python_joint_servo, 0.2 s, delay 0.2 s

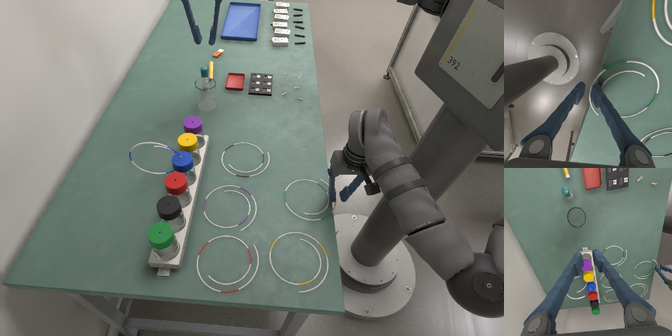R joints 95 37 -76 62 137 -136 4, 650 -334 1093, -1 0 -100, -95 31 0, 20. L joints 51 27 -76 121 103 -128 29, 360 56 813, 0 0 -100, 98 -21 0, 13. Camera 727 450 1490, -18 -61 -77, -97 24 3
right.servo_j([1.655, 0.650, -1.328, 1.086, 2.388, -2.380, 0.067])
right.gripper.move(0.020)
left.servo_j([0.891, 0.478, -1.323, 2.113, 1.796, -2.227, 0.510])
left.gripper.move(0.013)

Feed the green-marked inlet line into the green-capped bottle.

right.gripper.move(0.021)
left.servo_j([0.881, 0.487, -1.332, 2.137, 1.788, -2.227, 0.499])
